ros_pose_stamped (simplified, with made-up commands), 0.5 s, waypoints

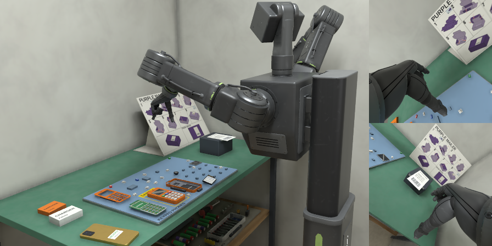R 304 -429 174, 0 0 -100, 100 0 0, 81, tips 13 -10 103, 17 89 104, 3 79 105, -11 84 103, -23 86 87. L 565 -49 218, 0 0 -100, -100 0 0, 60, tips 13 11 103, 13 -88 104, 5 -37 63, -8 -34 56, -18 -33 50. Base. Camera -352 1107 545, 56 -80 -23, -82 -57 -3
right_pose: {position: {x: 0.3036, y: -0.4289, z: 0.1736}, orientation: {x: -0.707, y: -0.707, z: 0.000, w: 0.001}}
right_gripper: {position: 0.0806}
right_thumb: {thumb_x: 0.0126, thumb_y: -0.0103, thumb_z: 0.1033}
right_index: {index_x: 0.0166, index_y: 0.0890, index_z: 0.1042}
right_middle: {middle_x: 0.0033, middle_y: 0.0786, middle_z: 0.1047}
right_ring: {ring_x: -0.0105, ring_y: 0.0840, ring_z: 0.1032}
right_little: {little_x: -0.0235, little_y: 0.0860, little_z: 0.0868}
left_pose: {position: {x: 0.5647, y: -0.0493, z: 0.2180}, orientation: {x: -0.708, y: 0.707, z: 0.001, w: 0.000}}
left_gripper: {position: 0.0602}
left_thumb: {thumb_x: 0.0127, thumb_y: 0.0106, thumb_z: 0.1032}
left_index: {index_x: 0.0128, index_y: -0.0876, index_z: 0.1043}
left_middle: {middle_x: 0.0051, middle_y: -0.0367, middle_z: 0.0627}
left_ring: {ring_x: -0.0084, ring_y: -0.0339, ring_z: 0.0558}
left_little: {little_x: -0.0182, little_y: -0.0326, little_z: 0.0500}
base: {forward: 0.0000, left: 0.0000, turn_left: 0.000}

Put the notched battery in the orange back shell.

right_pose: {position: {x: 0.3036, y: -0.4289, z: 0.1735}, orientation: {x: -0.707, y: -0.707, z: 0.001, w: 0.001}}
right_gripper: {position: 0.0601}
right_thumb: {thumb_x: 0.0125, thumb_y: -0.0103, thumb_z: 0.1033}
right_index: {index_x: 0.0126, index_y: 0.0890, index_z: 0.1042}
right_middle: {middle_x: 0.0052, middle_y: 0.0369, middle_z: 0.0654}
right_ring: {ring_x: -0.0085, ring_y: 0.0329, ring_z: 0.0584}
right_little: {little_x: -0.0182, little_y: 0.0324, little_z: 0.0505}
left_pose: {position: {x: 0.5648, y: -0.0493, z: 0.2178}, orientation: {x: -0.708, y: 0.707, z: 0.001, w: 0.000}}
left_gripper: {position: 0.0601}
left_thumb: {thumb_x: 0.0127, thumb_y: 0.0103, thumb_z: 0.1033}
left_index: {index_x: 0.0126, index_y: -0.0891, index_z: 0.1042}
left_middle: {middle_x: 0.0051, middle_y: -0.0362, middle_z: 0.0620}
left_ring: {ring_x: -0.0084, ring_y: -0.0342, ring_z: 0.0555}
left_little: {little_x: -0.0181, little_y: -0.0325, little_z: 0.0498}
base: {forward: -0.0001, left: 0.0001, turn_left: 0.000}
